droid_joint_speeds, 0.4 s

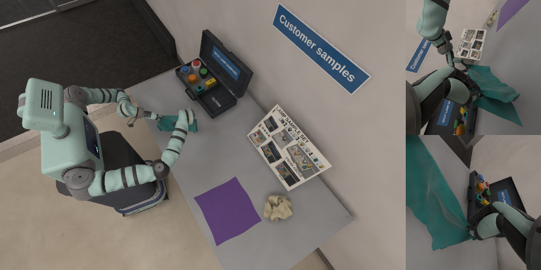R joints 80 26 -64 65 97 -62 -5, 598 30 177, 18 -7 -98, 33 94 -1, 0, tips 14 37 102, 18 48 105, 4 47 105. L joints 34 32 -42 139 45 -119 68, 409 97 182, 38 17 -91, -83 50 -25, 0, tips 13 -37 102, 18 -47 105, 3 -46 103. Torso joints 295. Base. Camera 458 -567 1207, 14 41 -90, 93 -35 -2

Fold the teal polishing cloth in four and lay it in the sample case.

[0.00, 0.00, 0.00, -0.01, 0.00, 0.00, -0.01, 1.00, 0.000, 0.000, 0.000, 0.000, 0.000, 0.000, 0.000, 0.000, 0.000, 0.00, 0.00, 0.00, -0.01, 0.00, 0.01, 0.00, 1.00, 0.000, 0.000, 0.000, -0.001, 0.003, -0.001, 0.002, 0.004, 0.001, 0.000, -0.045, -0.092, 0.507]
